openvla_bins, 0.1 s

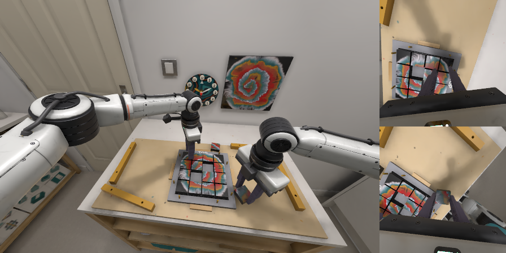R 187 223 430, 0 79 61, 37 57 -74, 45. L 0 120 582, -1 78 62, -24 -61 76, 38. Base. Head 0 38. Camera 1369, 0 -79 -61

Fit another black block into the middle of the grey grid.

120 123 135 128 156 150 74 106 128 128 127 109 115 75 128 128 128 128 128
